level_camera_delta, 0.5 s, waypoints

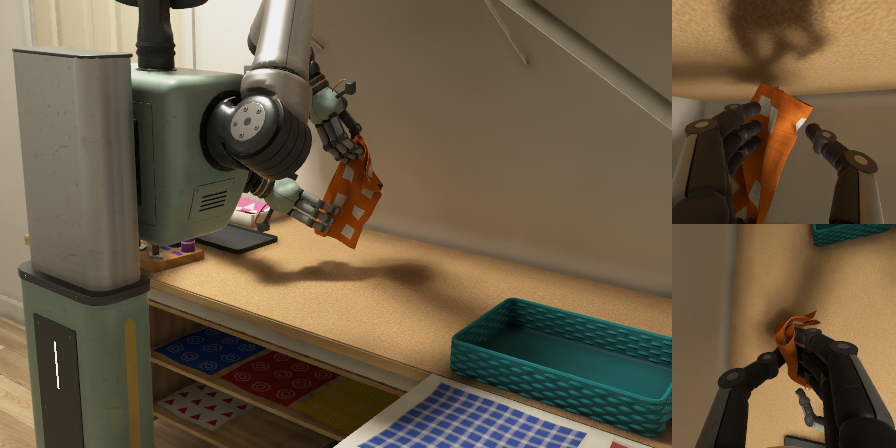R 50 309 1634, 56 82 -14, -52 22 -83, 0, tips 0 -3 141, 23 13 147, 0 12 149, -23 14 147. L -16 464 1655, 82 49 30, -34 0 94, 51, tips 0 35 145, 23 -34 146, 0 -34 147, -23 -34 146. Base. Camera 1373, 1 28 96, 100 -3 0

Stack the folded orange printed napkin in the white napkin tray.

R500500500t500504498i500499500m500493498r500499500 L503502501500498499499t500501500i500501500m500500500r500501500 B500500500
